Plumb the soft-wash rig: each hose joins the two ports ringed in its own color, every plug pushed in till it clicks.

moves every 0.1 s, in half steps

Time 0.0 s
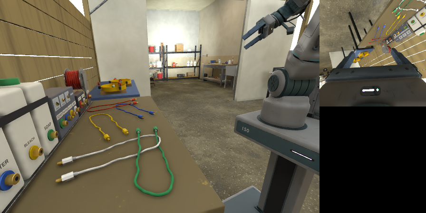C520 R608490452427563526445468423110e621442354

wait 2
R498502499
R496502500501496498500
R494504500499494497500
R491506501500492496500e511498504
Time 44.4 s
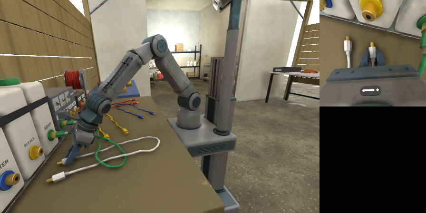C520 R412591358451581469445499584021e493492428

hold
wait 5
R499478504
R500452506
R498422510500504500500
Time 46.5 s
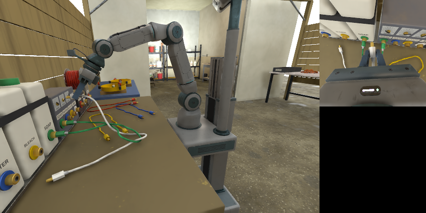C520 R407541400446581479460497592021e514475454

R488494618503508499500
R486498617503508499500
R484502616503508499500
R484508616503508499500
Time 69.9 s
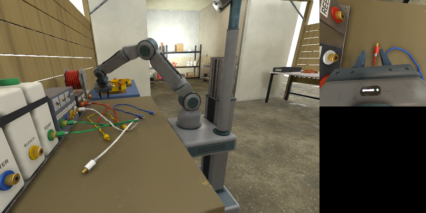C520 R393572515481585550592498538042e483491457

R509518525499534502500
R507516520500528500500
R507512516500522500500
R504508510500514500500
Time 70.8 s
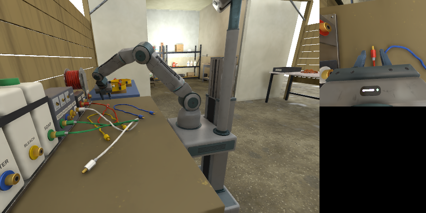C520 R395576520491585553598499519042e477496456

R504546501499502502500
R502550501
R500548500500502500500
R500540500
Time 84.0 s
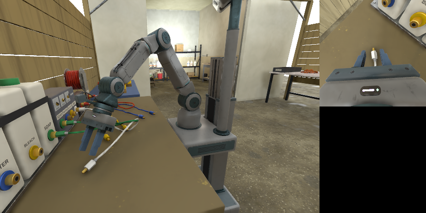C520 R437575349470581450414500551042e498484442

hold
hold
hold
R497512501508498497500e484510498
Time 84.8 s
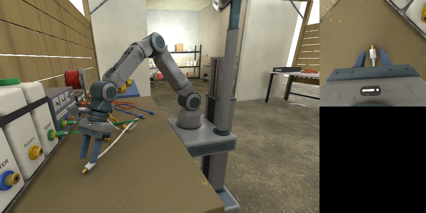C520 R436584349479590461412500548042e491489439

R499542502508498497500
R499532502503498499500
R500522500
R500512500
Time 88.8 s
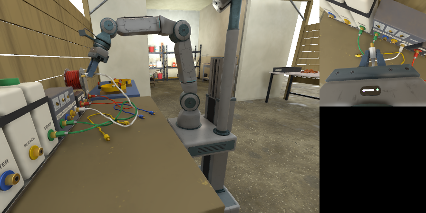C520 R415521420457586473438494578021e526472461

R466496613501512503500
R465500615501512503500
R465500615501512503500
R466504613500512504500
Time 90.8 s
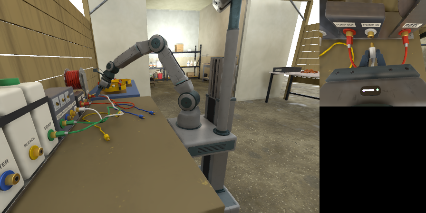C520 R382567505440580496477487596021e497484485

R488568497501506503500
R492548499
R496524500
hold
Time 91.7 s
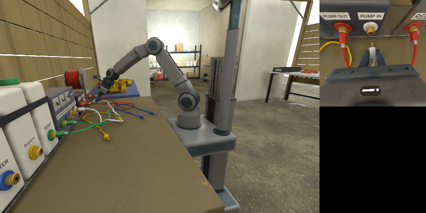C520 R380575504439579498479487597021e492487486

R471494493
R471498493
R474500496
R476502495
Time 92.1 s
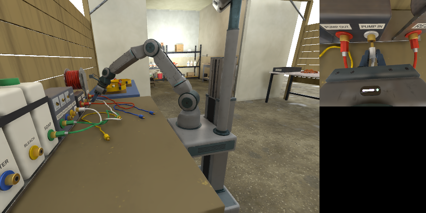C520 R374574503440580497478487597021e488490485

R476502495
R476500495
R477500493
R476500490500500504500
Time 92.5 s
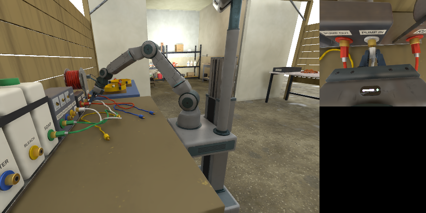C520 R371575502440580498478487597021e485492484

R477500489
R475500488
hold
R480500490
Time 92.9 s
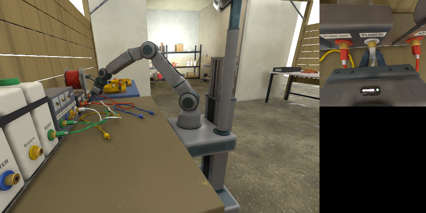C520 R370575501440580498479486597021e484493483

R483500489
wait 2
R481500488
R477500487
R475500486500498506500
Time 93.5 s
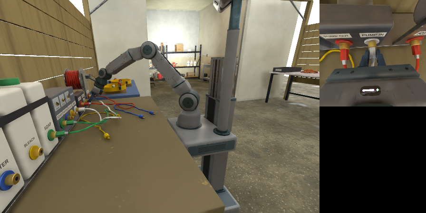C520 R370575501440580498479486597021e484493483

R475502486499498508500
R483500489
R490500494499498502500
R497498497501498498500
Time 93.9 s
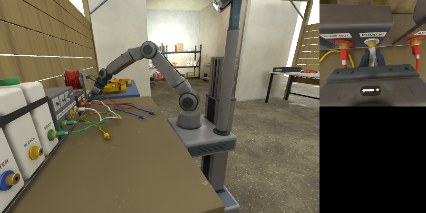C520 R370575501439579498479486597021e484492484

R502498501
R504498501
hold
R502498501
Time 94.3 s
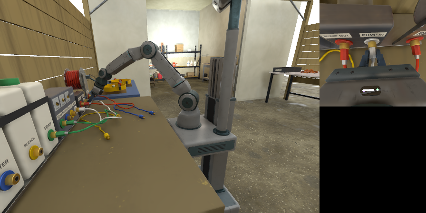C520 R370575501439580498479486597021e485492484

R504498501
hold
R504498501498498499521
hold
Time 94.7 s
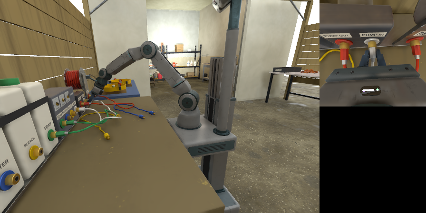C520 R370575502440580498478486597034e485492484

hold
hold
R505490498
R515472500
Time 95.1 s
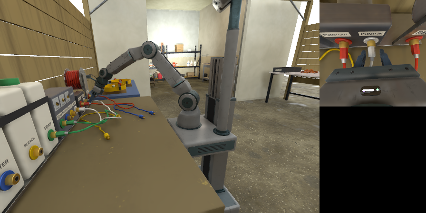C520 R370574502440580497478487597042e485492485

R530452501500494500500
R545440501501484498500
R552448484499472497500
R552468452499464497500
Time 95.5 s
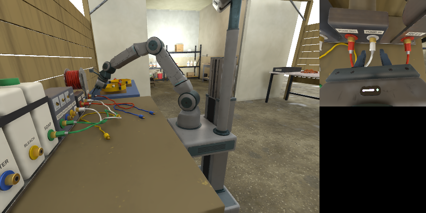C520 R378563501441580491469487594042e494486486

R548486429497462497500
R546494417500460496500
R543496418500460496500
R544498416499460497500
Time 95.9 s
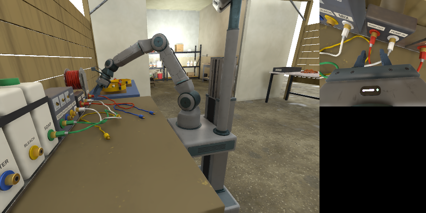C520 R388561486447581475444489582042e501483486

R543500418497460497500
R543500418498460495500
R541500417500460496500
R542500416500460496500
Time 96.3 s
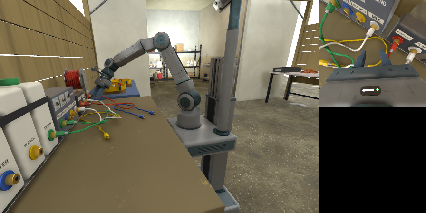C520 R396561469458582461423491564042e503481485

R543500418500460496500
R543500418500460496500
R543500418499460497500
R545500419501460498500
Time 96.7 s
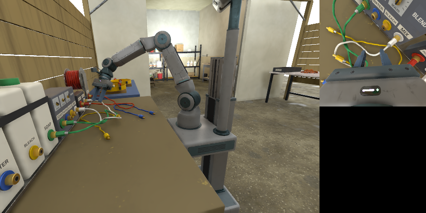C520 R405561452472583451409493540042e504481483

R544502421501460496500
R543502420501460496500
R542504422500460496500
R544504423501460496500
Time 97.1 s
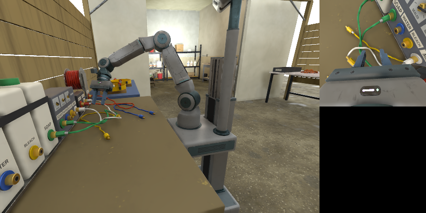C520 R413561436489584446401495513042e502481481

R544506423501460496500
R542506422501462498500
R541508424501462498500
R543510425503460497500
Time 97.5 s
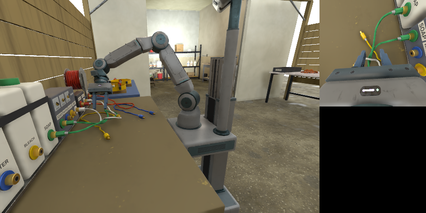C520 R422563420505584446401497486042e498482478

R542518426503460497500
R541526428503460499500
R538534438501462498500
R529542449503466499500
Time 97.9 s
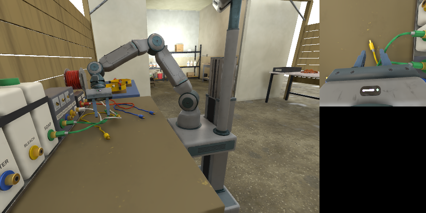C520 R430568406520585452409498459042e491486474

R521544463503472499500
R515538474502478501500
R510524485500486500500
R504512495
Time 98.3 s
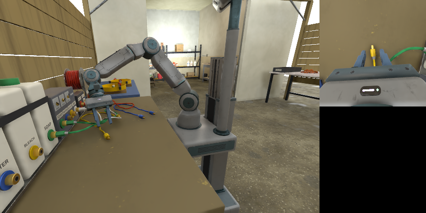C520 R434575400528586457417499444042e484490471

hold
R499500502500500500500
hold
R500502500
R502514501
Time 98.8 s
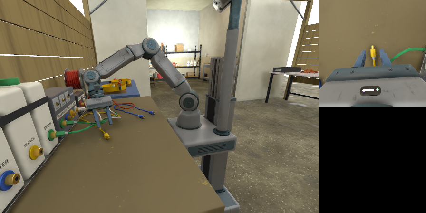C520 R434576400529586457417499444042e484491471

R502528501498498499500
R500542500498496499500
R500548500
R501548498500498500500
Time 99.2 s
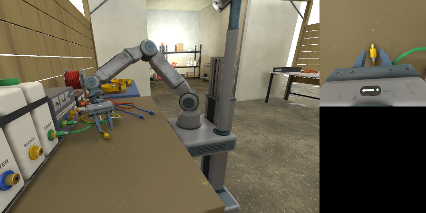C520 R434583400530585457418499442042e480494472

R503540499
R500530500
R500522500
R500512500
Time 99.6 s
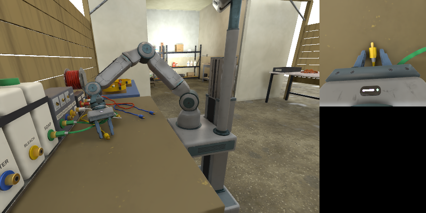C520 R434590400530585457419499442042e477496472

hold
hold
R500502500500500500460
hold
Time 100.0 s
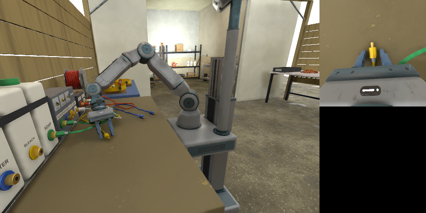C520 R434590400530585457419500442029e477496472

hold
hold
hold
hold
R500482496500504500500
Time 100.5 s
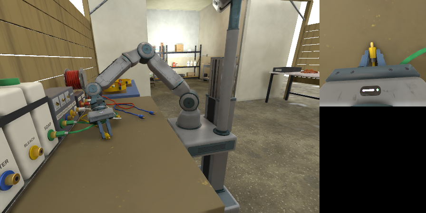C520 R434590400530585457418499442021e477496472

R498462488501508498500
R497452486501518498500
R496456483501528498500
R496462483501536498500
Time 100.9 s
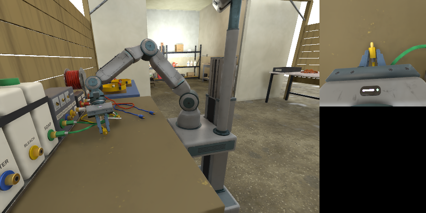C520 R433582397524585453411501455021e482492471

R495464481501540498500
R493470474501540498500
R493474469501540496500
R492478467501540496500
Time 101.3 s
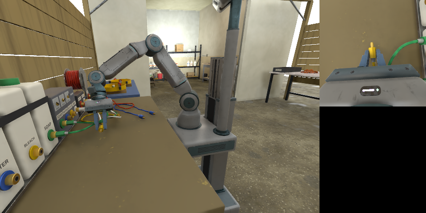C520 R432576391512585449402503481021e489487468

R492482465501540498500
R493486463499540497500
R494490461499540497500
R491492462499540497500
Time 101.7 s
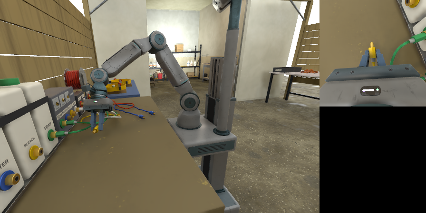C520 R430573384499585447401505509021e493484463

R491492462501540498500
R491494462501540498500
R493496463499540497500
R493498463499540497500
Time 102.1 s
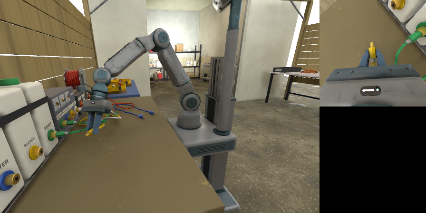C520 R428572376486585449407507536021e497482457

R491496462499540497500
R491496462498540499500
R491498464498540499500
R491498464499540497500
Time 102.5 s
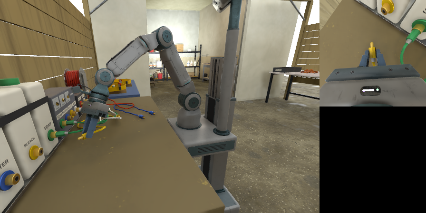C520 R427572369474585454421508560021e501481448

R491498464499540497500
R491500464498540499500
R488500465496542499500
R486500464496542499500
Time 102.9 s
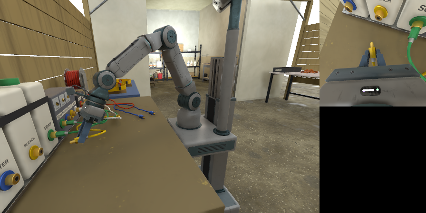C520 R424572361463584461440510580021e505482438

R485502468499542497500
R482504469498540499500
R476506473498540499500
R471508480496536499500
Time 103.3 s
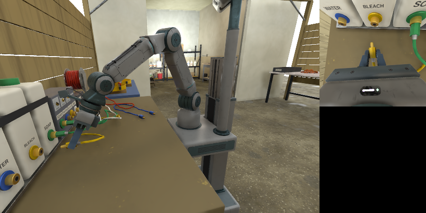C520 R420573355454584472464512593021e508485426

R471510486498532499500
R469512492498524499500
R471512493498514499500
R479508498500506500500
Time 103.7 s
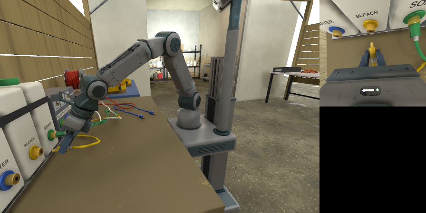C520 R414575353451584477478513597021e507490418

hold
R500498500500502500500
hold
hold
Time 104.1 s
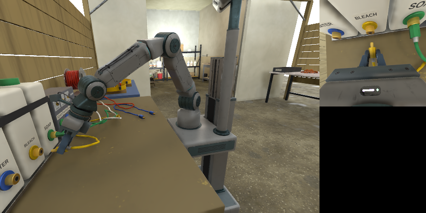C520 R414575353451584478479513597021e506491417

hold
R491496496
R481492494
R473494493
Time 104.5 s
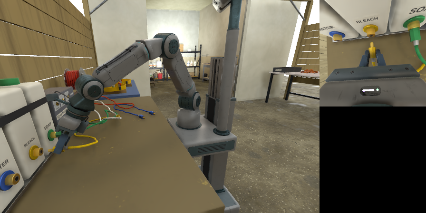C520 R411574353451584478479513597021e505491417

R473498493
R474500494
R476500495
R475500497499500502500
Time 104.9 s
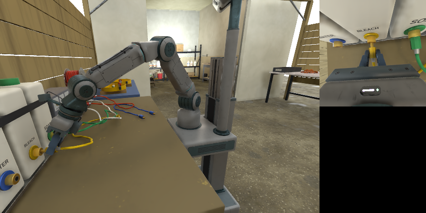C520 R406575351451584478479513597021e501494416

R476500495
R475500497
R474500500499500504500
R474500500
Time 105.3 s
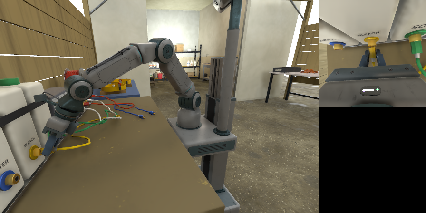C520 R404575351451584478478513597021e499496415

R471500502
R471500502498502506500
hold
R479500505
hold
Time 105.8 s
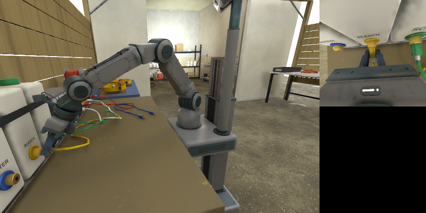C520 R403575351451584477478513597021e498497415

hold
R476500506499502502500
R474500505
R472500506500502506500
R472502506497502512500
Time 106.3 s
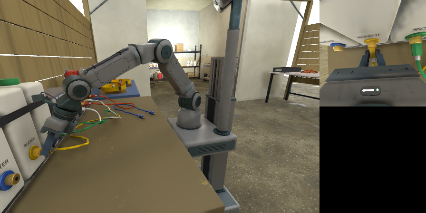C520 R403575351452585477478513597021e497497415

R479502505499502508500
R488500504501502503500
R497500503
R503500503500504500500
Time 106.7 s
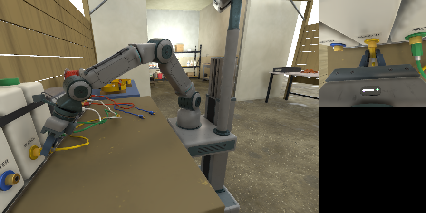C520 R403575351451584477477513597021e498496415

R504500501
R503500503
R503500503
R503500503
